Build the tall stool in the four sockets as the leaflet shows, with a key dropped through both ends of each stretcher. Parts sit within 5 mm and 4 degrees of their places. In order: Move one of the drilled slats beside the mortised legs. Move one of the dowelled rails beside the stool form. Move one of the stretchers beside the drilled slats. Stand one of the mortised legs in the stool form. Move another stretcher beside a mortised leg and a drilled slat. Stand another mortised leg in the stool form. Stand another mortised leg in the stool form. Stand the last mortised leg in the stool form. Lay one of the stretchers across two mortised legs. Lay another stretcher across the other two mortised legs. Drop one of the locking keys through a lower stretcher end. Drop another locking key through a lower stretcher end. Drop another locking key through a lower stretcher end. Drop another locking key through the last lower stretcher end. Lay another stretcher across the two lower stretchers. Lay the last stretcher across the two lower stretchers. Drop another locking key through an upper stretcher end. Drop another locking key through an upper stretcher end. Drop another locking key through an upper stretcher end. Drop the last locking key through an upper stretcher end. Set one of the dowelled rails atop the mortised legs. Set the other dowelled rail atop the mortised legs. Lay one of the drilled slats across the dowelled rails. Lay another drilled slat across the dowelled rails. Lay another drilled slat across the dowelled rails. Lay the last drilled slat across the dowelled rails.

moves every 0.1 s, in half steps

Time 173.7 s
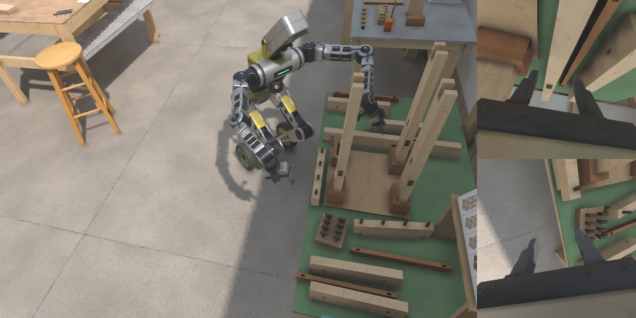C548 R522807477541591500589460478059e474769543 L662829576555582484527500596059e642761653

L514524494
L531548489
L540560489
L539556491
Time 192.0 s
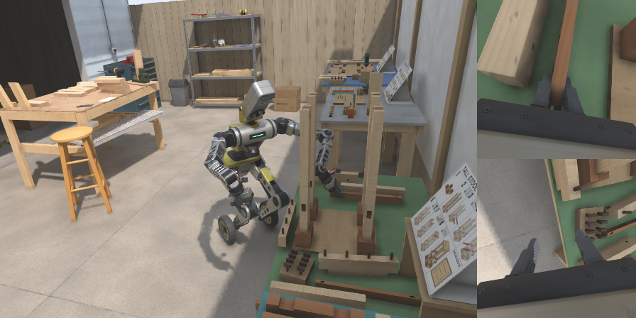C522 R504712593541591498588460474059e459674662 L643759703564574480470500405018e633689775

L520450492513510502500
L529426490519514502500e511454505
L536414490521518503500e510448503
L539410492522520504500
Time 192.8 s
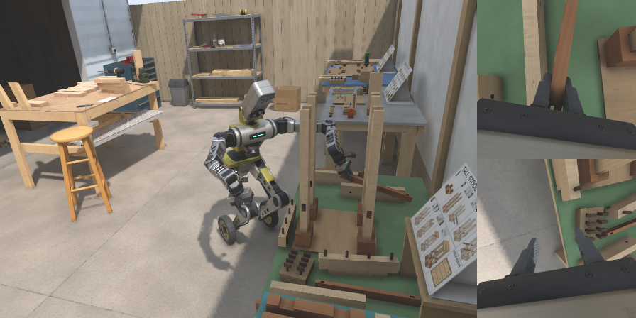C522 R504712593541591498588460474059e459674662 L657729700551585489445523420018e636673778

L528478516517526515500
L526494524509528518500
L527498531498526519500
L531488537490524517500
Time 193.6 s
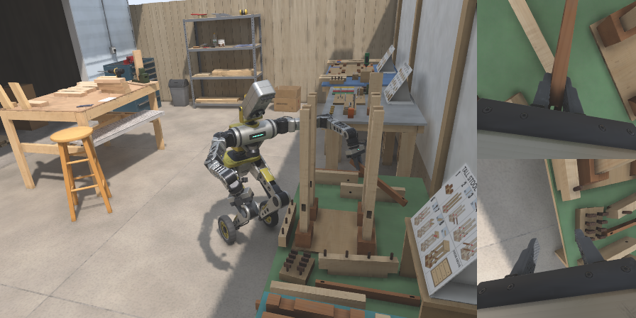C522 R504712593541591498588460474059e459674662 L670718713522592468415502448018e636670800

L538436545480524504500
L533442547479526501500
L528450549480528499500
L519466553481530498500
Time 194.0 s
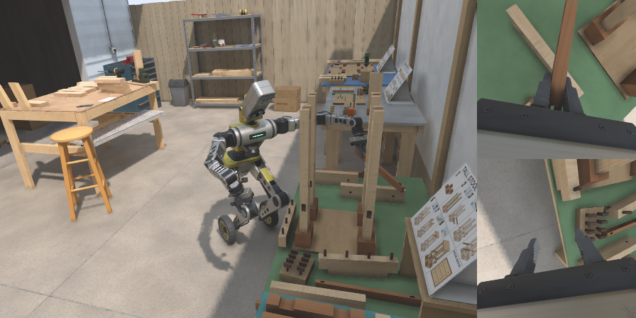C522 R504712593541591498588460474059e459674662 L677705724511587451406493466018e633669811

L508484557482532496500
L500504560485530495500
L491520560486530493500
L481534558486530491500
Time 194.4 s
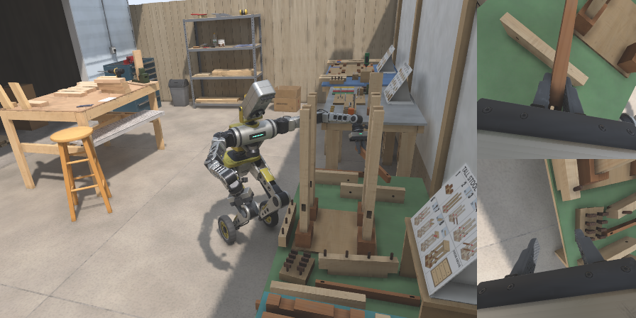C522 R504712593541591498588460474059e459674662 L677705736501580440401494490018e629669823

L477542558487530489500
L477538547489526490500
L482528533492518494500
L484516506
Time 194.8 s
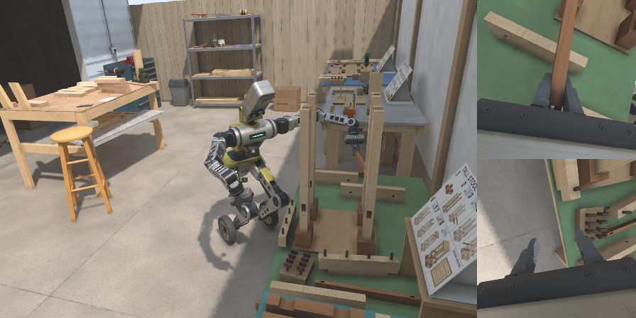C522 R504712593541591498588460474059e459674662 L673713746494575434400500509018e623668832

L489506481498502499500
L491500473
L493498481
L496498489
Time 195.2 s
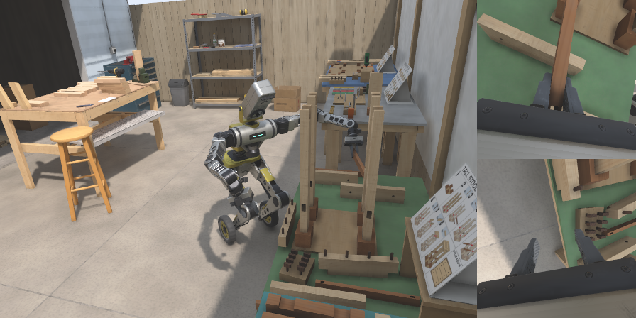C522 R504712593541591498588460474059e459674662 L671714742494575434400500510018e624669831

hold
hold
L500498500497502501500
hold
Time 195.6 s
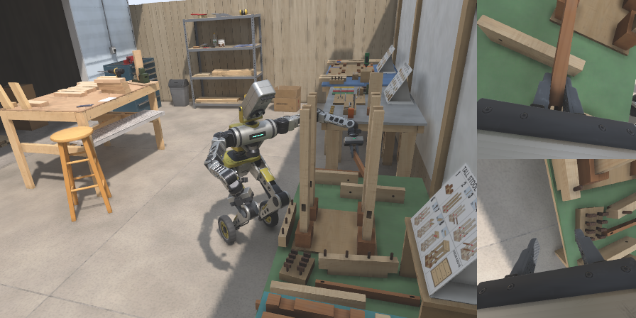C522 R504712593541591498588460474059e459674662 L670714742493574434401500511018e624669830

L500498500500500500500
hold
L500500500
L501500498
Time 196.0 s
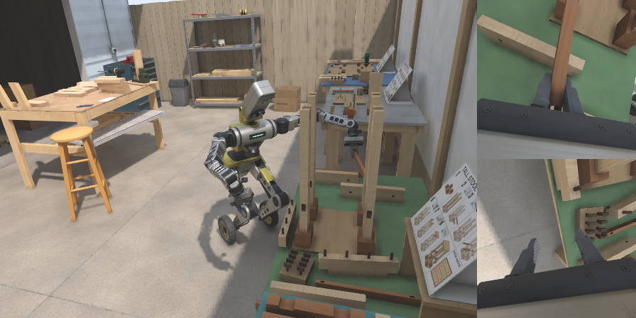C522 R504712593541591498588460474059e459674662 L670714742493575434401500511018e624669830

L500498491
L499498484
L499498484
L500498487
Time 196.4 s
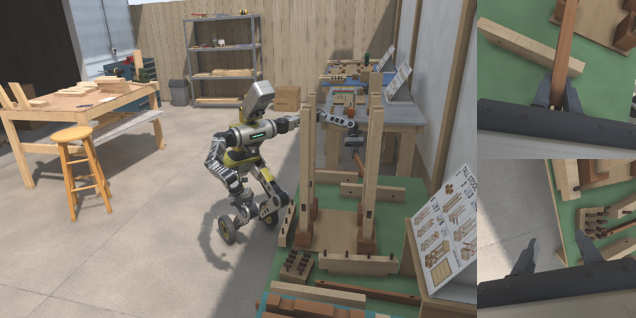C522 R504712593541591498588460474059e459674662 L670714739493575434401500510018e625669829

L498498490
L496500494
L495500496
L495498497
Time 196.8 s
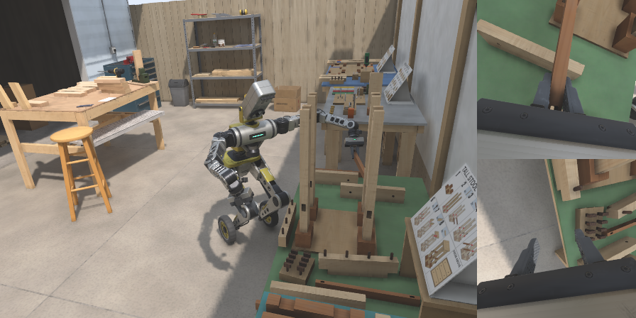C522 R504712593541591498588460474059e459674662 L670714738493575434401500510018e626669828

L493498501
L493500501
L493500501
L494500499
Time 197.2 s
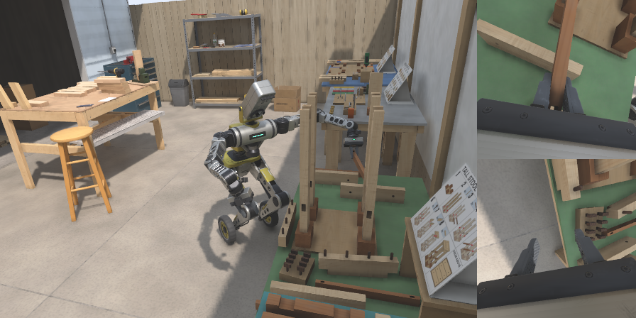C522 R504712593541591498588460474059e459674662 L669714738494574434401500510018e625669829

L495500497
L496500494
L499500493
L499500493
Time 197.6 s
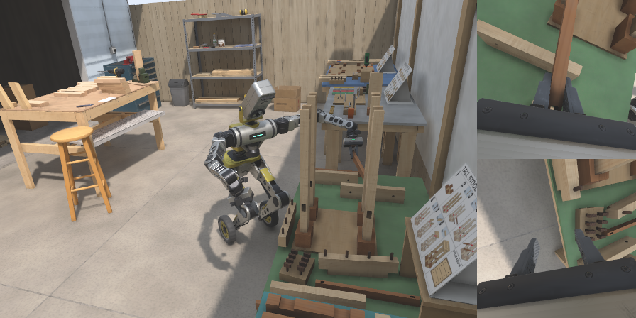C522 R504712593541591498588460474059e459674662 L668714737494574433400500510018e625669829

hold
hold
hold
L503500504
L509500509
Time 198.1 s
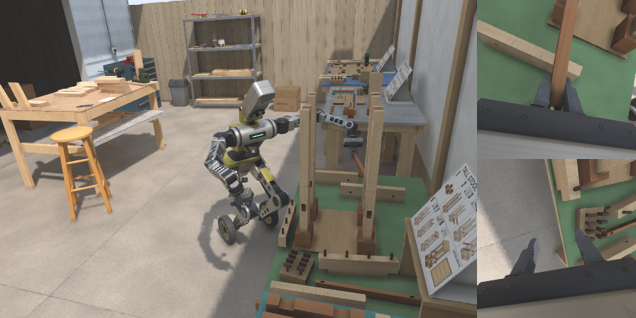C522 R504712593541591498588460474059e459674662 L668714737493574434401500510018e625669829

L511500514500502500500
L511500514
L507498508
hold
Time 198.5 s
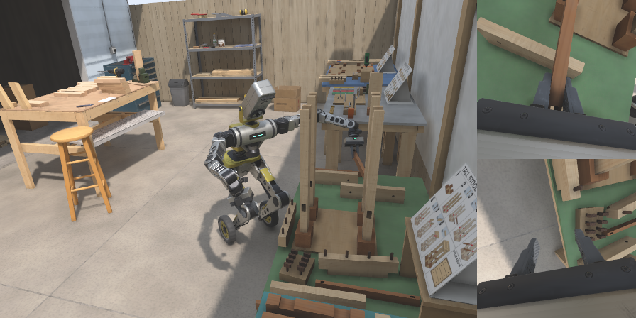C522 R504712593541591498588460474059e459674662 L670714739493575434401500511018e625669829

hold
L502498496
L503498493
L502498492
L499498493
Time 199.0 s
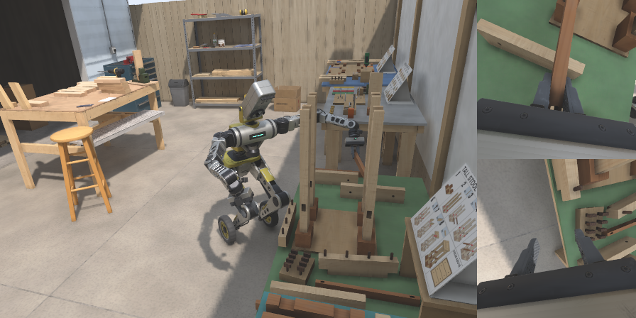C522 R504712593541591498588460474059e459674662 L671714738493575434401500511018e626669828

L495498496
L495498497
L496500500
L493500501
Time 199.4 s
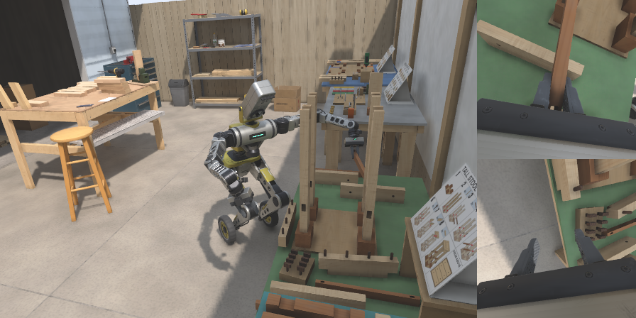C522 R504712593541591498588460474059e459674662 L670714737493575434401500511018e626669828

L493500501
L494498499
hold
L497500496
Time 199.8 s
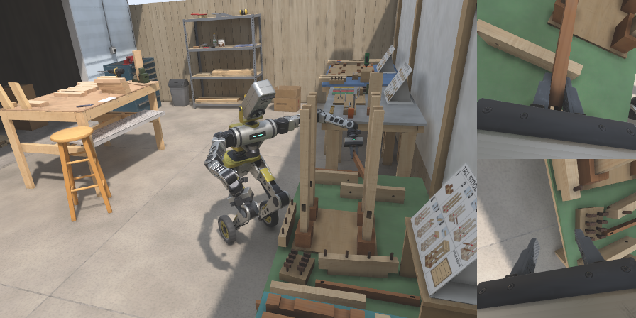C522 R504712593541591498588460474059e459674662 L669713738493575434401500510018e625669829

L496500494
L497500492
hold
hold
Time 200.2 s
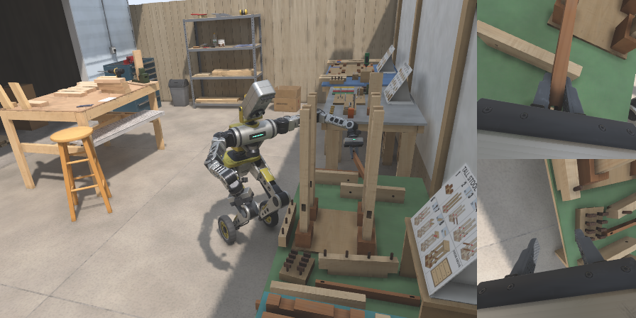C522 R504712593541591498588460474059e459674662 L668714737493575434401500510018e626669828

hold
L505498504
L508498511
L512500512
L512500512
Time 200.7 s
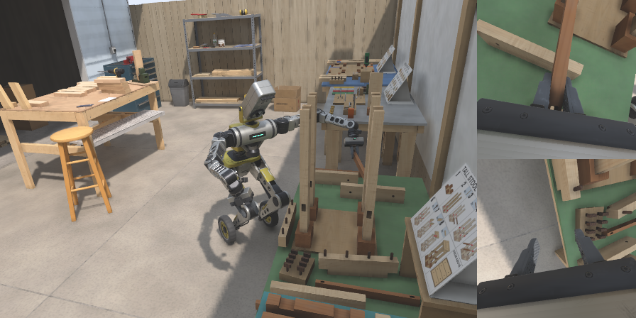C522 R504712593541591498588460474059e459674662 L670714738493575434401500511018e626669828

L507500508
hold
hold
L501502498
L501506494
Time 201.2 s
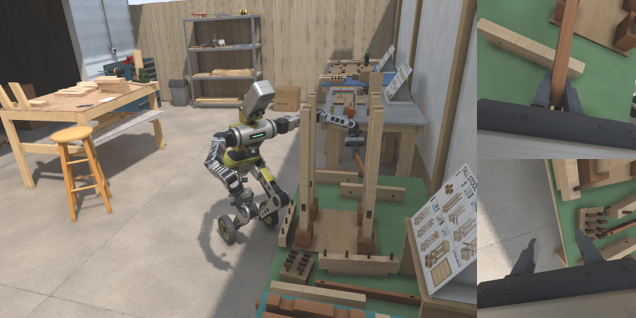C522 R504712593541591498588460474059e459674662 L671714739493575434401500511018e626669828

L499504493
L496500494
L495498496
L495500497
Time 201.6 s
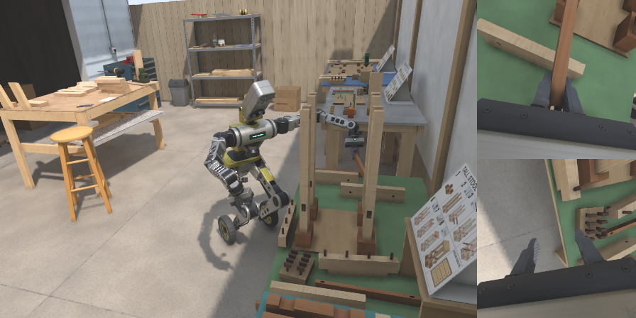C522 R504712593541591498588460474059e459674662 L670715738493575434401500511018e626669828

L494500499
L493498501
L493498501
L494498499
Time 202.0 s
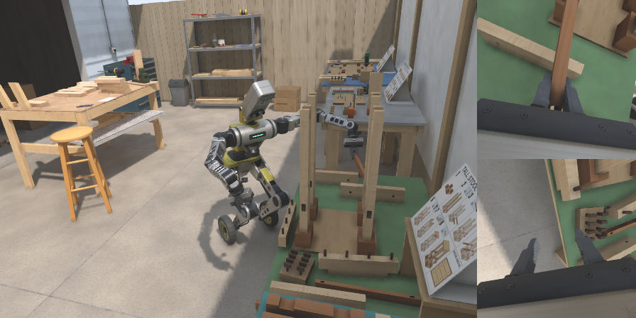C522 R504712593541591498588460474059e459674662 L669715738493575434401500510018e625669829

L495500496
L495500493
L495500491
L497500492
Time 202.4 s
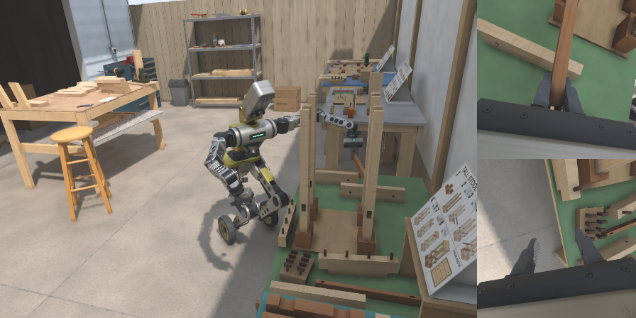C522 R504712594541591498588460474059e459674662 L669715738494575434400500510018e625669829

hold
hold
L503500499
L507500503
